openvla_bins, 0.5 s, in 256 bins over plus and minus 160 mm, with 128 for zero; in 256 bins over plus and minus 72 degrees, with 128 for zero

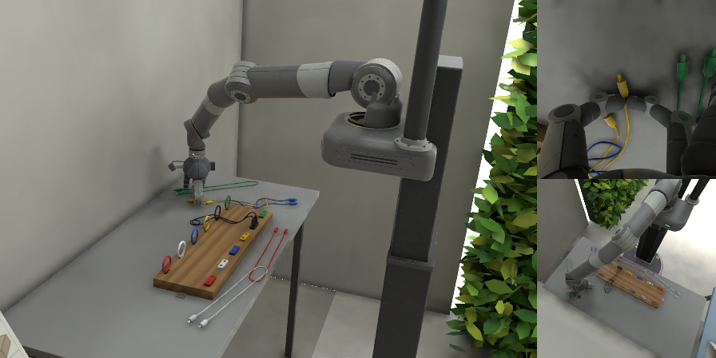R -265 81 2070, -5 93 37, -21 -37 91, 0, tips 0 -14 157, 30 125 157, 0 10 160, -30 125 157. Base. Camera 851, 6 -93 -37

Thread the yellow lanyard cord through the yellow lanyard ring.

128 128 128 128 128 128 0 128 128 127 128 128 128 128 127 127 128 128 128 128 128 128
